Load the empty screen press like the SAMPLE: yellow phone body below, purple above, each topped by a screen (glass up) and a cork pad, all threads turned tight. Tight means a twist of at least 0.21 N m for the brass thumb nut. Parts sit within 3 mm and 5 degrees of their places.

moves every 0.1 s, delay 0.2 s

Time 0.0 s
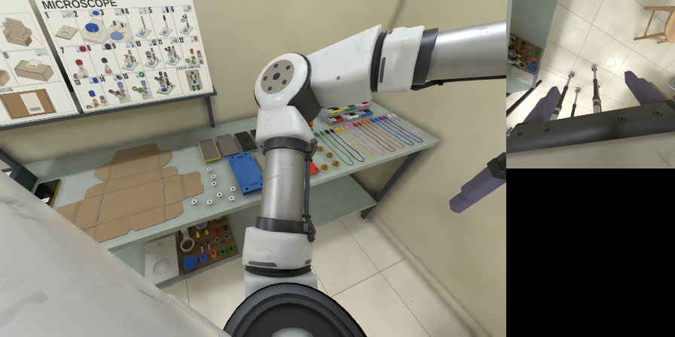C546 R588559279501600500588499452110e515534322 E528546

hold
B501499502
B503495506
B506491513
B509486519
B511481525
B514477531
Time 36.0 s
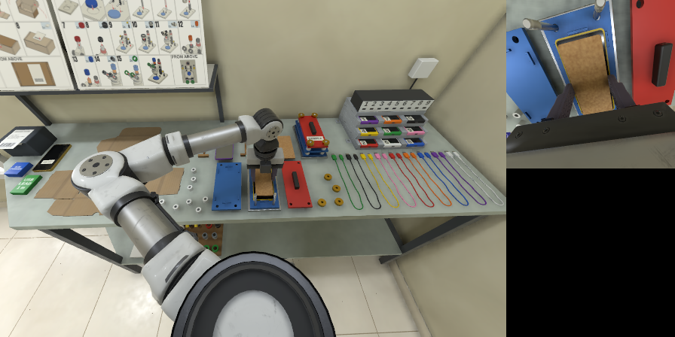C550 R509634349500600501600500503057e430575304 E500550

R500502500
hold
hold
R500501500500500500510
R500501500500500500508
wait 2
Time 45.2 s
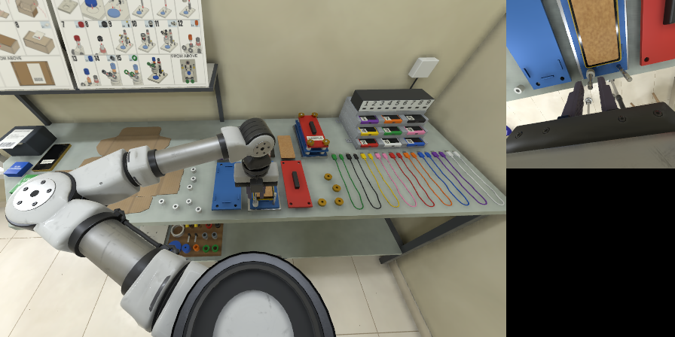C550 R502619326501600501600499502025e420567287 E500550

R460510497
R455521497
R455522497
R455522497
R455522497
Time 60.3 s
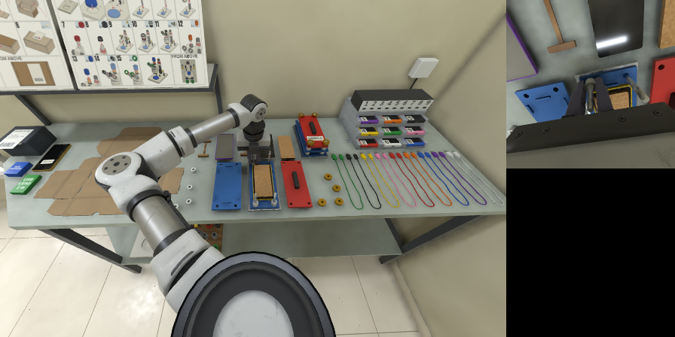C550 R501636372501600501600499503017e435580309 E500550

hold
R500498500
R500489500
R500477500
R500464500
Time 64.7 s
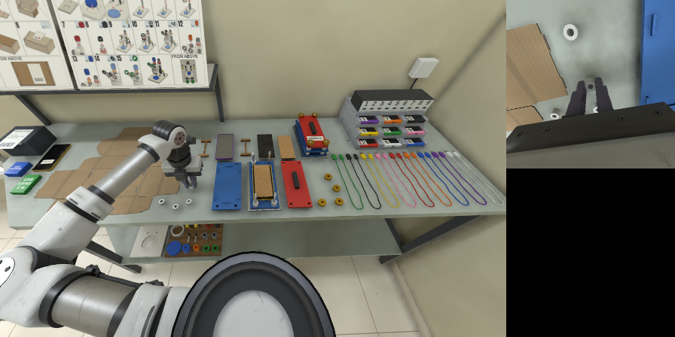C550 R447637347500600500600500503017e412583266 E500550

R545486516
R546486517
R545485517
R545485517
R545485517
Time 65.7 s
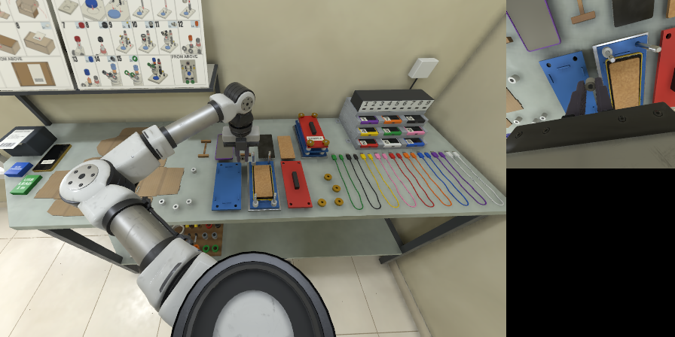C550 R496621365500600500600500503017e432574306 E500550

R537489513
R525498509
R514505506
R506505502
hold
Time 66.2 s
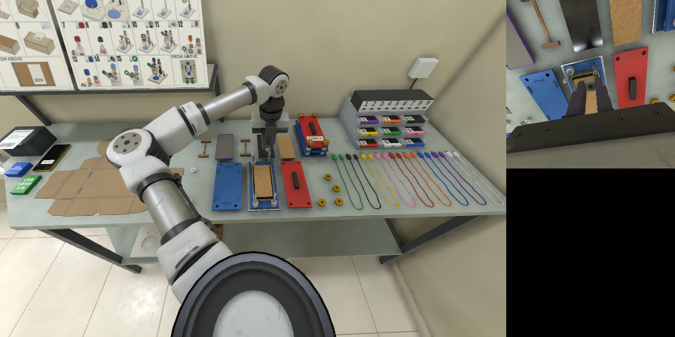C550 R515617371500600500600500503017e444571317 E500550

R500500500
hold
hold
R500502500
R500503500
R500504500
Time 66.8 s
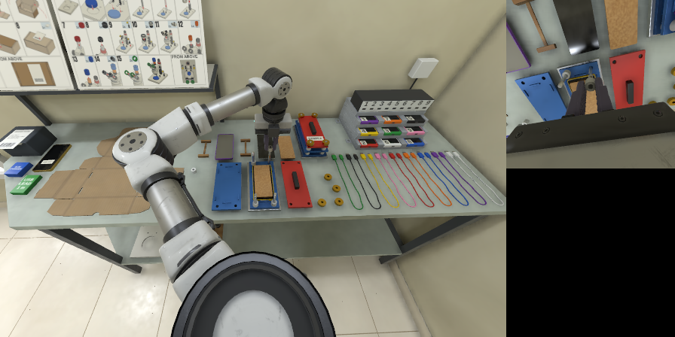C550 R516618372501600500600499502017e444571318 E500550

R500505500
R500505500
R500505500
hold
hold
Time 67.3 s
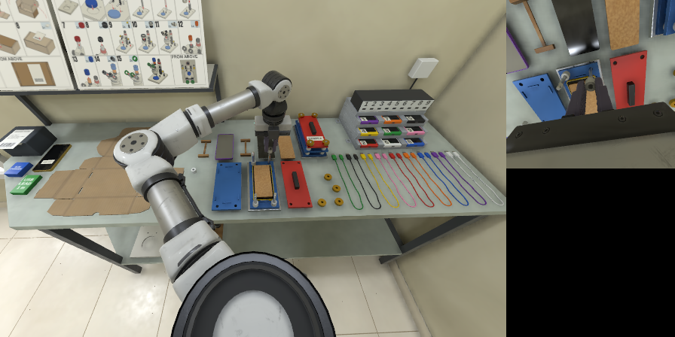C550 R516620372501600500600499502017e444573318 E500550

hold
R500512500
R500524500e498515499
R500530500
R500529500
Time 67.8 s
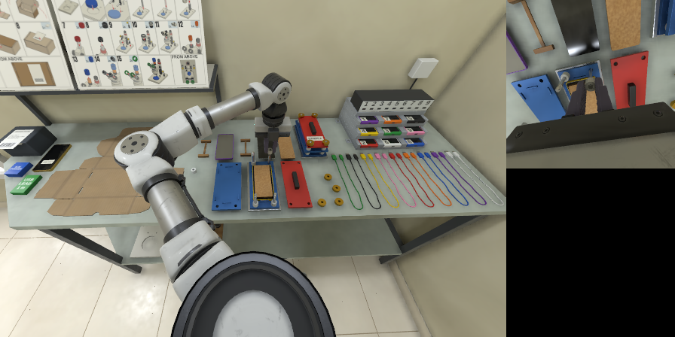C550 R516624372500600500600500502017e444576318 E500550

R500522500
R500514500
R500506500
R500502500500500500510
R500500500500500500508
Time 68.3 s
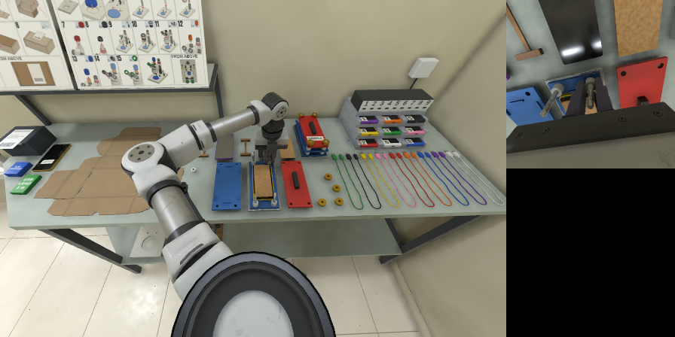C550 R516635372500600500600500503017e444581317 E500550

hold
hold
R500498500
R500487500
R500474501
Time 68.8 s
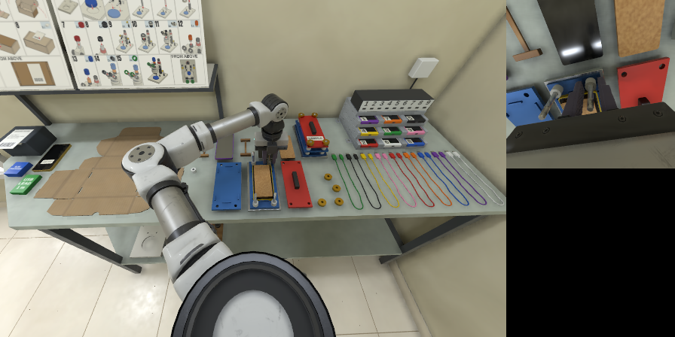C550 R516635372501600500600499503025e444580317 E500550

R500460500
R498453499500500500540
R488461493500500500540
R476478485500500500540e481494483
R465500478500500500540
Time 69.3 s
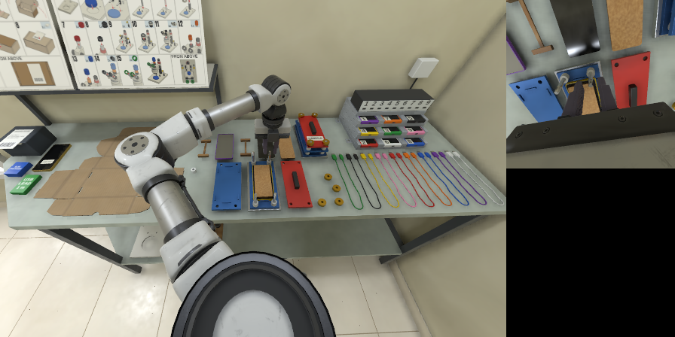C550 R515617371501600500600499502025e443570316 E500550

R459517475500500500540
R457525474500500500540
R458525473500500499540
R459524474499500500532
R461523476499500500500
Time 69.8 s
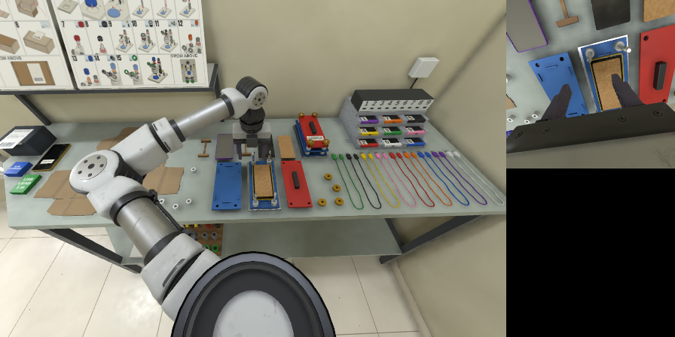C550 R495622359501600501600499502083e425577297 E500550

R469518481
R479513486
R489507493
hold
R500500500
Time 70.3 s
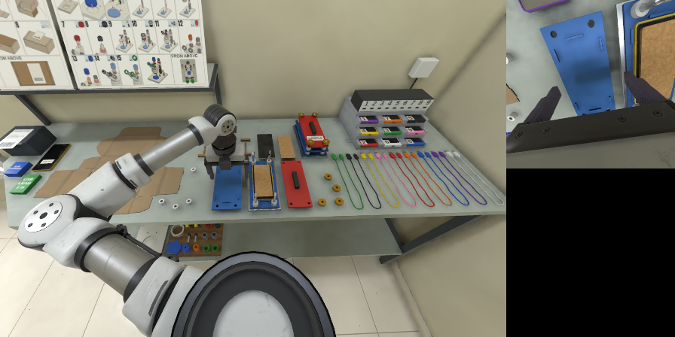C550 R478631349501600501600499503108e417582282 E500550

hold
R500501500
R499510499
R499519499501500500500e500512497
R500521499e501514498
R500517500
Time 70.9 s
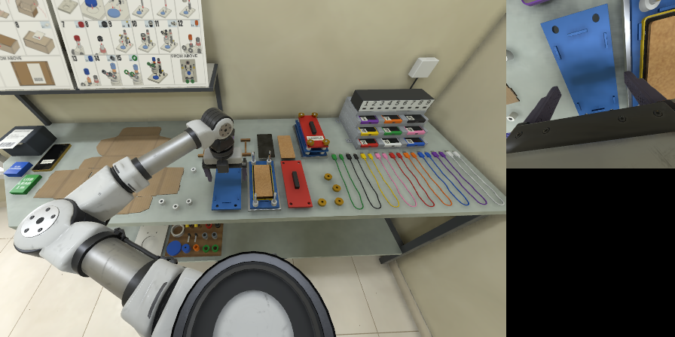C550 R478634348501600500600499503108e417584281 E500550

R500510500
hold
hold
R500499500500500500478
hold
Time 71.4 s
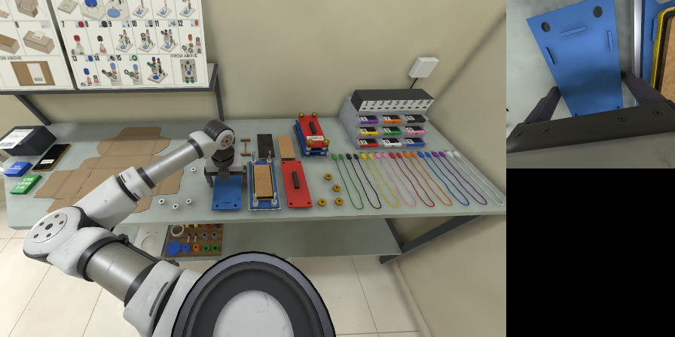C550 R478640348501600501600499503108e417587281 E500550

hold
hold
hold
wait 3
R500490500
R502479500
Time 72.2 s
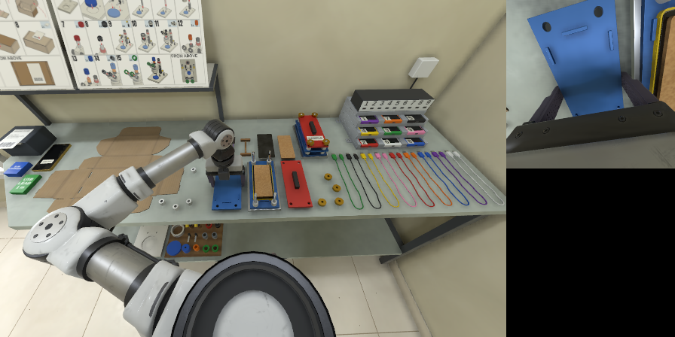C550 R478640348501600501600499503096e417587281 E500550

R510469500
R518464501
R523463501
R525467501
R523479501
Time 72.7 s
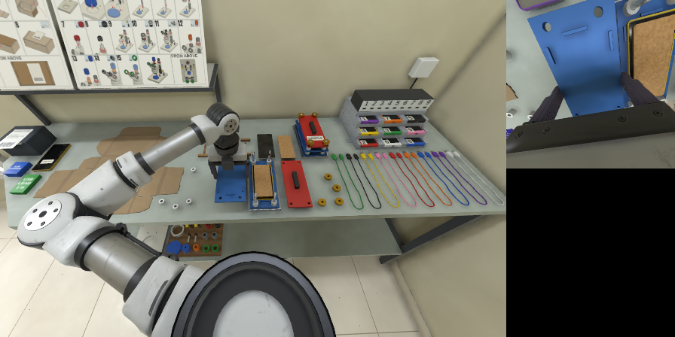C550 R484624348501600501600499503096e419578286 E500550

R519490501
R511497501
hold
hold
hold
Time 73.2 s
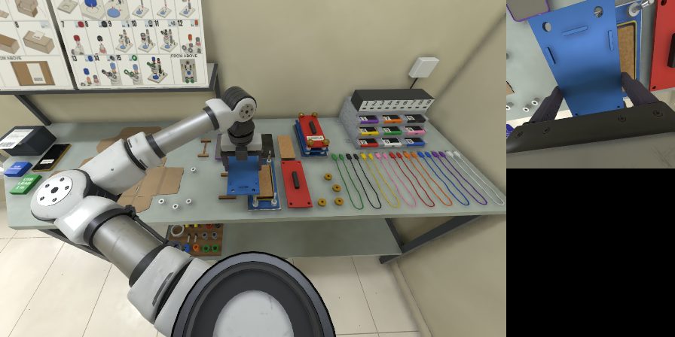C550 R493619349501600501600499502096e422574293 E500550

R511499500
R523499500
R531500500e515500523
R533501500500500501500e517501525
R526503500e515499520
R516504501
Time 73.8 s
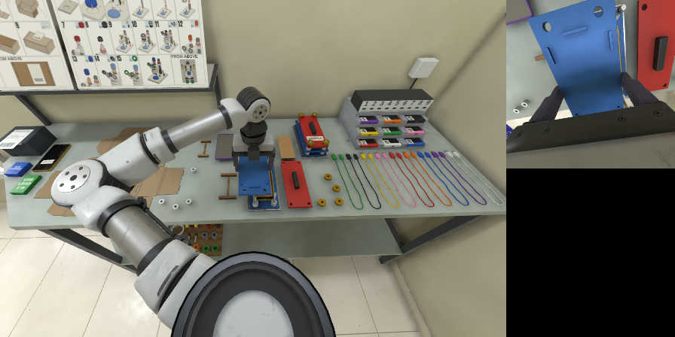C550 R505619349501600501600499503096e428575301 E500550

R507504501
R502505500
R500506499
R500505500
R500502500
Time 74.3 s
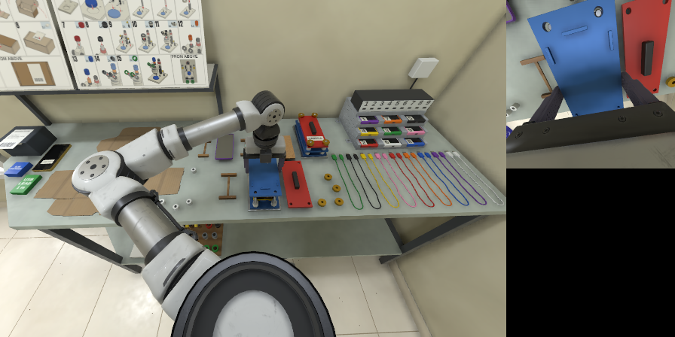C550 R509622349500600501600500503096e431575304 E500550

hold
hold
R500509500
R500518500
R501522500
R501521500
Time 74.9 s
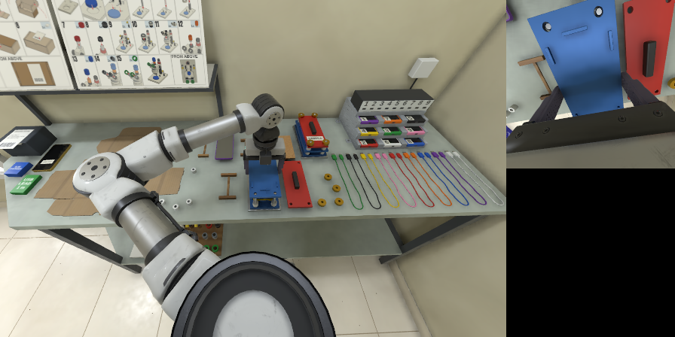C550 R509626349500600501600500503096e430577304 E500550

R500516499
R500509500
R500503500
R500501500500500500510
R500500500500500500507
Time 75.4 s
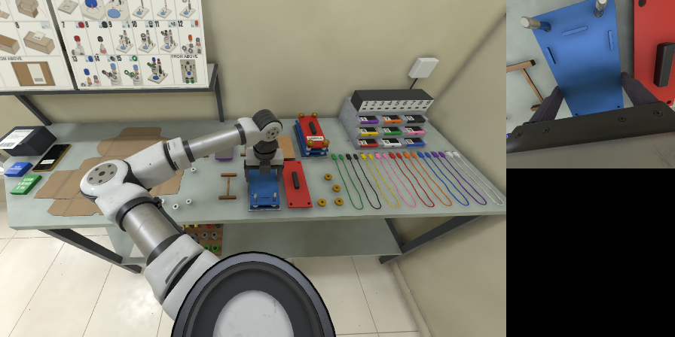C550 R509634349500600501600500503096e430581304 E500550

hold
hold
R500498500
R499490500
R498480503500500500476
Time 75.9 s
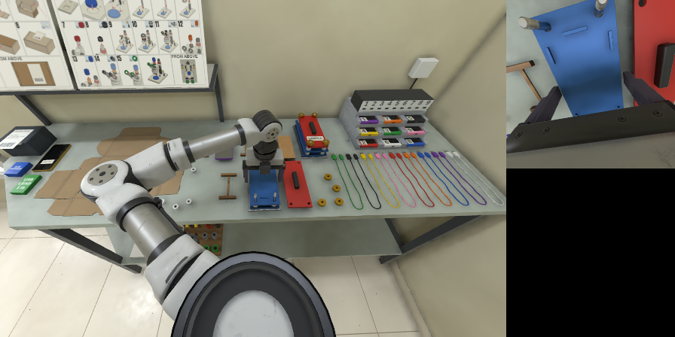C550 R509634349501600501600499503103e430581304 E500550

R491472512502500500500
R483470522504500500500
R476473530505500500500e497490495
R473478534506500500500
R471485538507500500500
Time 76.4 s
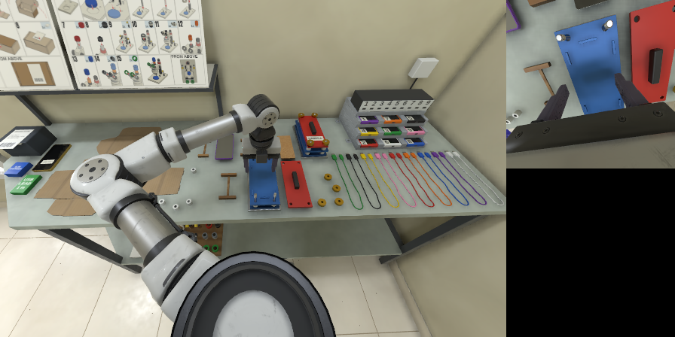C550 R504621356501600505600499502079e429574303 E500550

R470492540507500501500
R469505539507500501500
R470515538507500501500
R471521537507500500500
R472522536507500500500
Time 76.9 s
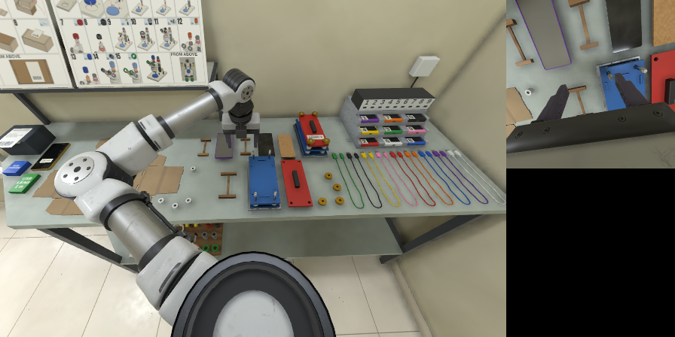C550 R488616376500599517600500502079e428573301 E500550

R473521535507500501500
R475520532507500501500
R481516525506500500500
R487512518504500500500
R494507509
